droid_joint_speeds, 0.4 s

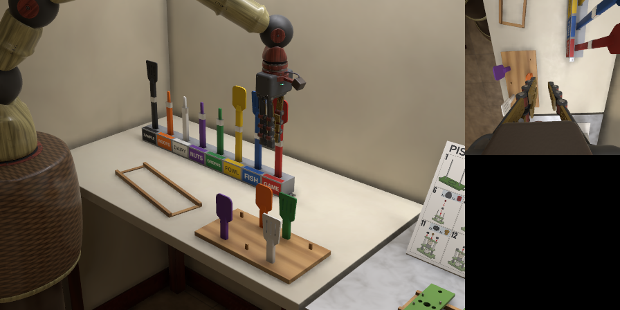R joints 46 32 19 70 0 59 -135, 518 -497 249, -1 1 -100, 100 -1 -1, 26. Torso joints 281. Base. Camera -670 -1440 889, 67 61 -42, 67 -74 0

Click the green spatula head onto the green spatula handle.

[0.32, 0.29, -0.03, -0.24, 0.02, -0.03, -0.33, 0.80, 0.000, 0.000, 0.000, 0.000]
